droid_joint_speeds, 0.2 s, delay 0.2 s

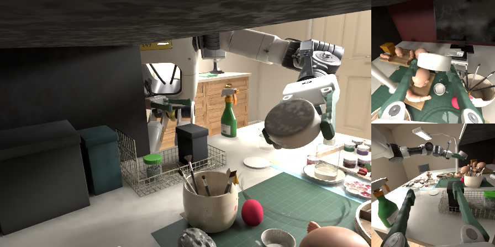R joints 69 16 -114 128 53 -26 -170, 327 165 182, 47 88 0, 88 -47 0, 106. L joints 85 61 -48 77 -26 5 52, 833 496 238, 87 -36 -34, -45 -85 -27, 82. Torso joints 366. Camera 1275 394 377, -94 -21 -27, -20 98 -5

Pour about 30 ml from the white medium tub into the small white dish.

[-0.01, 0.01, -0.01, 0.01, 0.01, 0.01, -0.02, 0.14, 0.00, 0.00, 0.00, 0.02, 0.00, -0.02, 0.00, 0.44, 0.000]
